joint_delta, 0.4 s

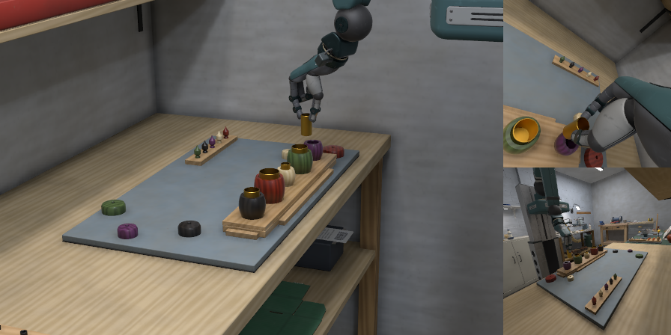R joints 24 60 126 -42 0, 459 -162 141, 0 0 -100, 91 -41 0, 10, tips 15 29 124, 16 63 125, 7 45 62. Torso joints 844. Base. Camera -90 1494 623, 36 -88 -33, -93 -37 -2

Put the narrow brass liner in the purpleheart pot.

R531512491497496490t500510498i501491498m500500500 B500500500
